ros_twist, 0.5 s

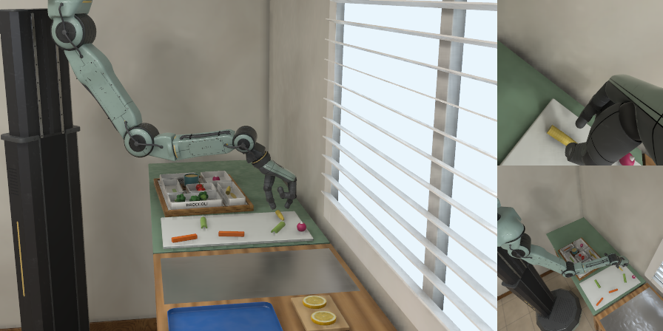R 654 339 59, 0 0 -100, 69 72 0, 15, tips 19 32 149, 21 80 150, 8 53 90, -13 48 80. Base. Camera 1802 -1480 743, -56 79 -25, 82 57 0

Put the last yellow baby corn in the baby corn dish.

twist: {linear: {x: 0.001, y: 0.000, z: -0.052}, angular: {x: 0.00, y: -0.01, z: 0.06}}
gripper: {position: 0.002}
thumb: {thumb_x: 0.001, thumb_y: 0.010, thumb_z: 0.000}
index: {index_x: 0.002, index_y: -0.015, index_z: 0.000}
middle: {middle_x: 0.000, middle_y: 0.000, middle_z: 0.000}
ring: {ring_x: 0.000, ring_y: 0.000, ring_z: 0.000}
cmd_vel: {linear: {x: 0.000, y: 0.000}, angular: {z: 0.000}}
